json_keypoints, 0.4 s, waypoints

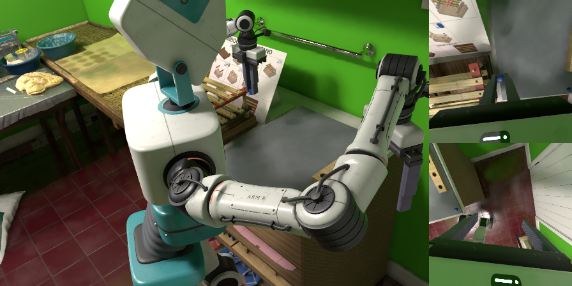R 439 -301 319, 0 0 -100, 0 -100 0, 128. L 383 445 209, 0 -1 -100, 43 -90 1, 21. Base. Camera 1 -882 923, 13 82 -56, 96 -24 -13
{"right": {"points": [438.7, -300.8, 438.5, 438.7, -226.5, 318.7, 438.5, -374.5, 318.4]}, "left": {"points": [383.6, 446.7, 329.5, 392.3, 426.6, 209.7, 374.6, 463.7, 209.2]}, "base": [0.0, 0.0, 0.000]}

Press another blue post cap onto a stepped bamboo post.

{"right": {"points": [439.0, -300.7, 438.6, 439.0, -226.6, 318.6, 438.9, -374.6, 318.5]}, "left": {"points": [376.0, 521.5, 334.9, 380.5, 511.9, 215.0, 371.7, 529.9, 214.9]}}
